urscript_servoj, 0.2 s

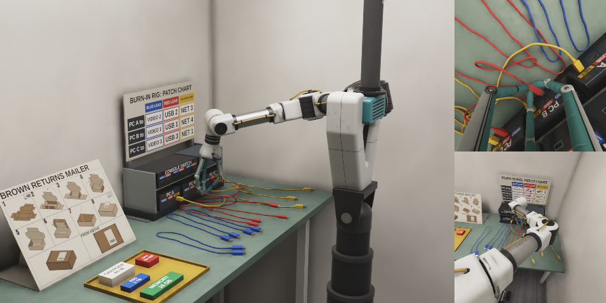R joints 76 42 -89 84 73 -72 29, 699 -272 57, 17 2 -98, 95 26 17, 10, tips 0 -10 199, 16 4 201, -7 4 199. Torso joints 417. Base. Camera -510 1583 781, 50 -83 -25, -86 -51 0
servoj([1.3188, 0.7340, -1.5489, 1.4577, 1.2778, -1.2563, 0.5024])
rq_move(241)
set_thumb([0.000, -0.010, 0.199])
set_index([0.016, 0.004, 0.201])
set_middle([-0.007, 0.004, 0.199])
set_torso([0.417])
set_base([0.000, 0.000, 0.0000])

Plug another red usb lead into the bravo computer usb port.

servoj([1.3147, 0.7192, -1.5451, 1.4302, 1.2733, -1.2500, 0.4906])
rq_move(245)
set_thumb([0.000, -0.004, 0.197])
set_index([-0.009, -0.005, 0.192])
set_middle([0.016, -0.002, 0.190])
set_base([0.000, 0.000, 0.0004])
